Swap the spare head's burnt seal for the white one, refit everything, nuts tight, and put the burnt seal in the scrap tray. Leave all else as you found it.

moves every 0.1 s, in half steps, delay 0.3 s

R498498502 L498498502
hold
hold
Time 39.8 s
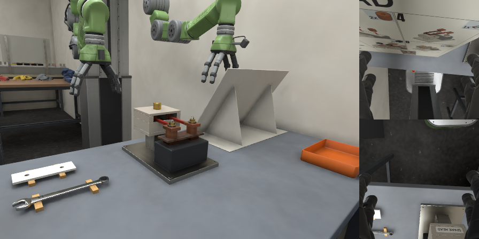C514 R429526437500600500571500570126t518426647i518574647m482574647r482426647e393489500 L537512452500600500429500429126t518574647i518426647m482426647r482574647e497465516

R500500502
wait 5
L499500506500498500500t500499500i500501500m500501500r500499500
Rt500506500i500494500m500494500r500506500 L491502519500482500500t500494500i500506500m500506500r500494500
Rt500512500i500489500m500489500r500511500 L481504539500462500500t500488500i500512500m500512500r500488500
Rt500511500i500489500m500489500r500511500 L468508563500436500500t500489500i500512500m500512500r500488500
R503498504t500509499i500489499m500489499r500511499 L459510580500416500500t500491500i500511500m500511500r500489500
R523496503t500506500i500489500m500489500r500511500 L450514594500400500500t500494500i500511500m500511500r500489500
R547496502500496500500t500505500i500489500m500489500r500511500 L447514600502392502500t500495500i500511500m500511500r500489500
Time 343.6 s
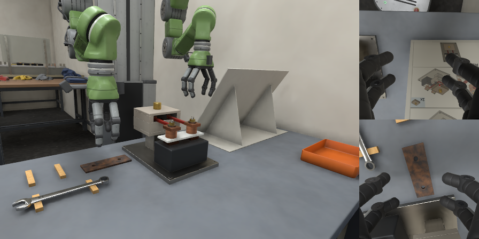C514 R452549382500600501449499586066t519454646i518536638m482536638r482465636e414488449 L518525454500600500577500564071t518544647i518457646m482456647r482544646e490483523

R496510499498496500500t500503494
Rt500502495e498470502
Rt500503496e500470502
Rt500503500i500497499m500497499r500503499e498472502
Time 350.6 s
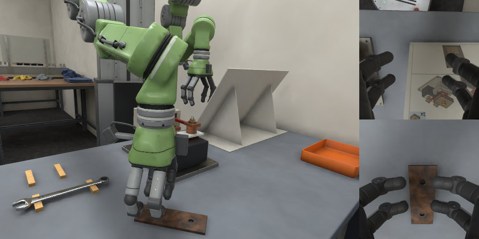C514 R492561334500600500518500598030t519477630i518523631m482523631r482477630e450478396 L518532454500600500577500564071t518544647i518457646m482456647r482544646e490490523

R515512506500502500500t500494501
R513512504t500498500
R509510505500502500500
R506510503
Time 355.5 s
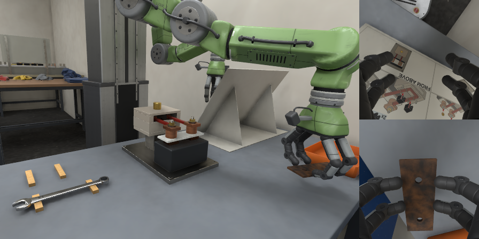C514 R579554364500600500464500593037t519473630i518526630m482526631r482473630e507476394 L537533480500600500532500595071t518544647i518457646m482456647r482544646e478490524

B514498559
B512498550
B510499541
B507499530
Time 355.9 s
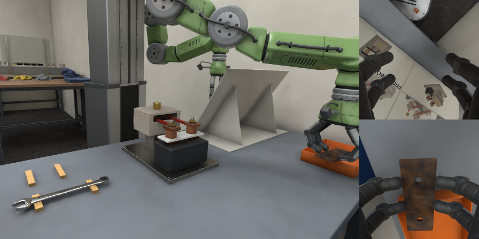C514 R605554387500600500446500584037t519473630i518526630m482526631r482473630e529476402 L540533491500600500512500599071t518544647i518457646m482456647r482544646e473490523

B505499518
B502499507
hold
hold
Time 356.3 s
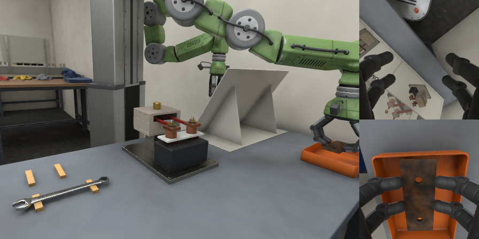C514 R617554401500600500437500578037t519473630i518526630m482526631r482473630e540476409 L540533498500600500501500600071t518544647i518457646m482456647r482544646e470490522

hold
R498498500
hold
hold
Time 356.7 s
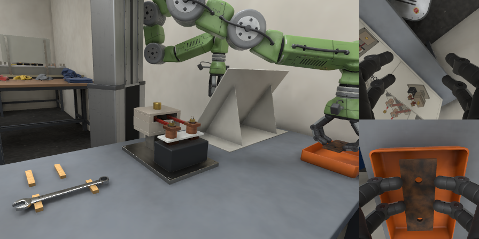C514 R617554402500600500437500577037t519473630i518526630m482526631r482473630e542476409 L540533498500600500501500600071t518544647i518457646m482456647r482544646e470490521

hold
hold
R503516506
R507536509
R505548507
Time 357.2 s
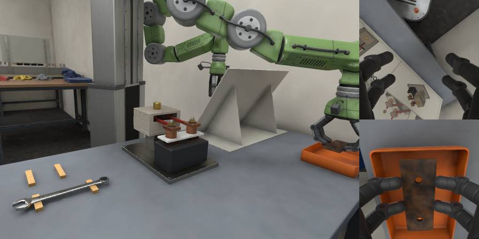C514 R617554402500600500437500577037t519473630i518526630m482526631r482473630e542476409 L540533498500600500501500600071t518544647i518457646m482456647r482544646e470490521

R501548504
R498538500
R498524498
R498510498
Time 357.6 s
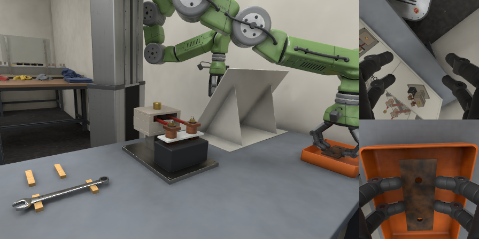C514 R618560403499600500437500577037t519473630i518526630m482526631r482474630e545474410 L540533498500600500501500600071t518544647i518457646m482456647r482544646e470490521

R496502501
hold
hold
hold
